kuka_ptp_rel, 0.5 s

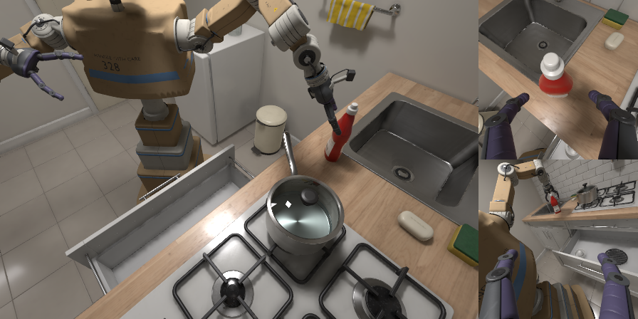R joints 58 52 -13 139 -64 27 -144, 281 -100 682, 4 94 -35, 90 -19 -40, 126, tips 0 -74 146, 0 74 147. L joints -23 134 0 75 -67 11 -93, 351 735 609, 7 57 -82, 99 -13 -1, 97, tips 0 58 147, 0 -56 147. Torso joints 470. Camera 913 454 1065, -64 -2 -77, -4 100 1

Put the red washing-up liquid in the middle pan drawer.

R: PTP_REL {A1 -0.05, A2 0.04, A3 0.04, A4 0.03, A5 0.03, A6 0.02, A7 0.00}
L: PTP_REL {A1 -8.39, A2 -2.60, A3 -0.06, A4 -7.14, A5 5.72, A6 1.27, A7 -1.03}
L: GRIP(73.6)
L: SET_thumb({thumb_x 0.0, thumb_y -11.5, thumb_z 0.2})
L: SET_index({index_x 0.0, index_y 2.8, index_z 0.0})
